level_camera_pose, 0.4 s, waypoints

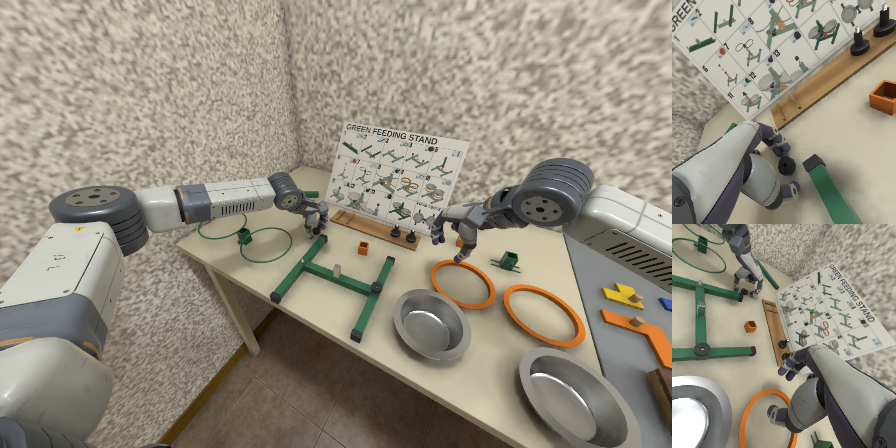R 247 360 366, 3 100 0, -34 1 94, 45, tips 15 17 124, 24 77 125, 6 77 125, -10 40 66, -22 39 60. L -64 488 577, 0 100 0, -50 0 -87, 45, tips 15 -17 124, 24 -77 125, 6 -77 125, -10 -40 66, -21 -39 59. Base. Head 14 39. Camera 1353, 0 62 78, 100 0 0
R562590342503600500466501594045t500500500i500500500m500500500r500500500l500500500 L484622394500600500450500413045t500500500i500500500m500500500r500500500l500500500 B500500500 E500500

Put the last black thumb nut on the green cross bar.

R562590342503600500467501594046r500501499l500500499 L484622394501600500450500413035t500495500i500505500m500504500 E497501
